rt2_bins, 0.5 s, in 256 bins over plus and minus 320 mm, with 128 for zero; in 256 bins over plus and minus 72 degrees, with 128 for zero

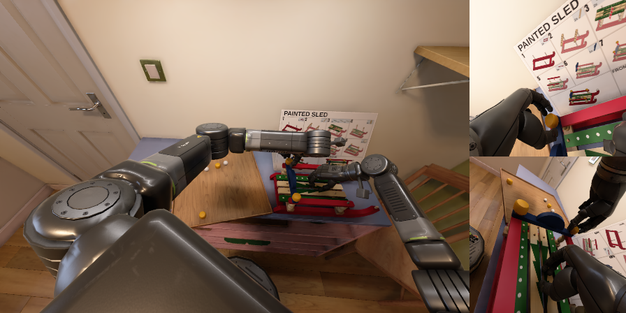R 527 -49 79, 1 1 -100, -1 100 1, 15, tips 15 32 124, 24 63 125, 7 62 125, -10 40 66, -22 39 59. L 537 95 148, 0 -1 -100, -71 -71 0, 32, tips 15 -23 124, 24 -71 125, 6 -70 125, -10 -40 66, -22 -39 59. Base. Head 34 49. Camera 55 45 657, 54 37 -75, 57 -82 0

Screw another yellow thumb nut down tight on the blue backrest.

0 128 128 128 128 128 128 186 129 128 128 128 128 128 128 128 128 128 128 128 128 128 128 128 128 128 128 127 111 201 128 127 128 128 131 128 128 131 128 128 128 128 128 128 128 128 128 128 128 128
